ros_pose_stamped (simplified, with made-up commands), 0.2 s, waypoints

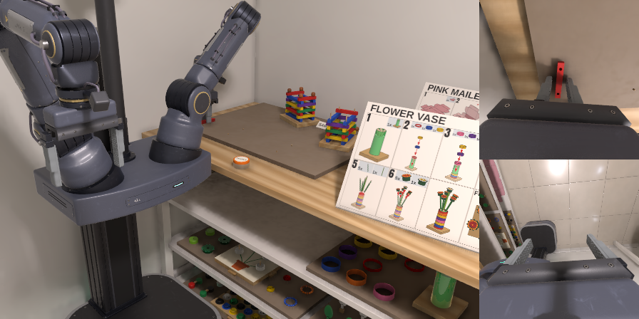R 427 -318 1089, 0 0 -100, 0 -100 0, 110. L -204 496 853, 0 0 -100, 99 -14 0, 28. Base. Camera 1147 -650 1426, -65 65 -39, 70 71 0
right_pose: {position: {x: 0.4271, y: -0.3178, z: 1.0890}, orientation: {x: 1.000, y: 0.000, z: -0.001, w: 0.000}}
right_gripper: {position: 0.1100}
left_pose: {position: {x: -0.2045, y: 0.4958, z: 0.8527}, orientation: {x: 0.755, y: 0.656, z: -0.002, w: 0.000}}
left_gripper: {position: 0.0283}
base: {forward: 0.0000, left: 0.0000, turn_left: 0.000}

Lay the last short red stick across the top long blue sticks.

left_pose: {position: {x: -0.2034, y: 0.4966, z: 0.8520}, orientation: {x: 0.755, y: 0.656, z: -0.002, w: 0.000}}
left_gripper: {position: 0.0093}
